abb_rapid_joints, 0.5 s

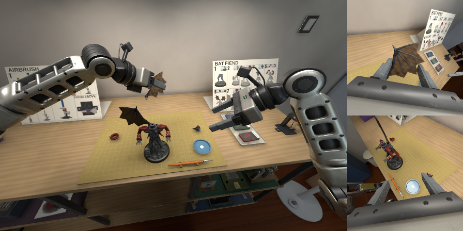R joints 36 38 -13 121 83 -94 -19, 415 -137 198, 23 67 -71, 95 -33 0, 85. L joints 78 43 -66 107 66 -58 -142, 551 73 246, 61 -52 -60, -51 -84 20, 66. Torso joints 391. Base. Head 0 40. Camera 125 0 454, 76 0 -64, 0 -100 0
T_ROB_R: MoveAbsJ [35.7,38.4,-12.9,121.2,83.3,-94.3,-19.1], vmax, fine, tool0;
T_ROB_R: g_MoveTo 85.0;
T_ROB_L: MoveAbsJ [78.0,43.2,-65.6,107.1,66.5,-58.4,-141.8], vmax, fine, tool0;
T_ROB_L: g_MoveTo 66.4;
Set_torso [391.1];
Set_base [0.0,0.0,0.0];
Set_head [0.1,40.2];

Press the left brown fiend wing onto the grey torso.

T_ROB_L: MoveAbsJ [75.9,29.4,-79.3,129.4,11.6,-90.2,-109.8], vmax, fine, tool0;
T_ROB_L: g_MoveTo 56.4;
